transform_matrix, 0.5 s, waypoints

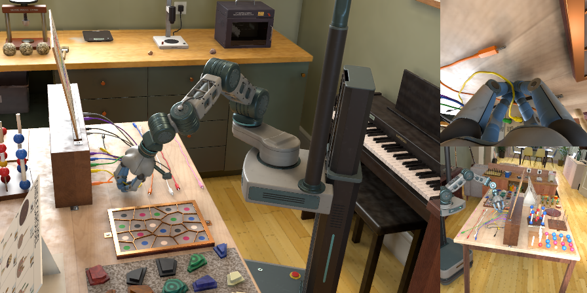R 532 291 29, 48 -8 -87, 72 60 34, 0, tips 0 -8 158, 11 0 158, 0 8 159, -11 0 158. Base. Camera 37 1670 925, 12 -88 -45, -98 -17 7
matrix: -0.498 0.722 0.481 0.532 0.796 0.600 -0.077 0.291 -0.344 0.344 -0.873 0.029; gripper: 0.000; thumb: 0.000 -0.008 0.158; index: 0.011 0.000 0.158; middle: 0.000 0.008 0.159; ring: -0.011 0.000 0.158
base: 0.000 0.000 0.000

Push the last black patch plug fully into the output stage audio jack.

matrix: -0.791 0.401 0.462 0.451 0.510 0.849 0.136 0.342 -0.338 0.343 -0.876 0.046; thumb: 0.000 0.010 0.147; index: -0.015 0.000 0.141; middle: 0.000 -0.019 0.141; ring: 0.016 0.000 0.141
base: 0.000 0.000 -0.001
